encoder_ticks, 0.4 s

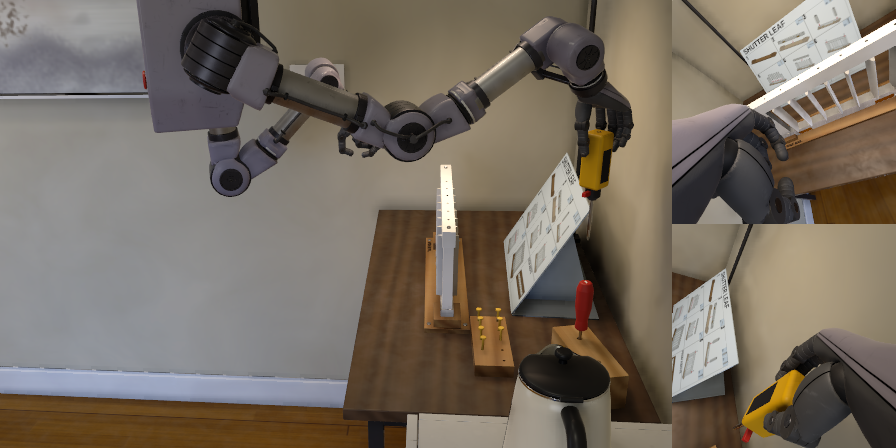R joints 59 -1 65 16 -90 -24, 720 -211 441, 1 0 -100, 87 49 1, 35, tips 16 22 124, 23 72 125, 5 73 126, -13 73 121, -32 67 109. L joints -3 2 139 0 -106 0, 370 286 307, -12 5 -99, -99 0 12, 9, tips 15 -29 108, 22 -63 109, 5 -43 74, -11 -40 66, -27 -37 60. Torso joints 673. Base. Camera -1 -1469 853, 16 91 -37, 98 -19 -3
2719,2038,2785,2234,1024,1774,35,16,22,124,23,72,125,5,73,126,-13,73,121,-32,67,109,2017,2075,3625,2045,842,2043,9,15,-29,108,22,-63,109,5,-43,74,-11,-40,66,-27,-37,60,673,0,0,2048

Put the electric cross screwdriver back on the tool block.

2619,2096,2842,2185,1126,1871,20,21,69,102,21,45,116,5,56,119,-14,66,120,-33,66,109,2017,2074,3624,2044,843,2042,9,15,-29,108,22,-63,109,5,-43,73,-11,-40,65,-27,-37,59,673,0,0,2048
